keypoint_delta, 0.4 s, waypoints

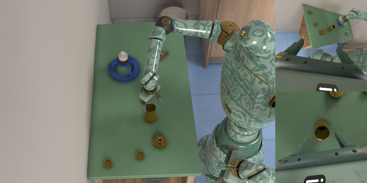R 6 1569 1068, 0 100 0, -65 1 -76, 89. L 245 1308 617, -51 67 54, 39 -38 84, 110. Base. Camera 1698, -3 81 59, 100 4 0

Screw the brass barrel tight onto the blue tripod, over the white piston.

R499504499500499500500500500 L500500500 B500500500
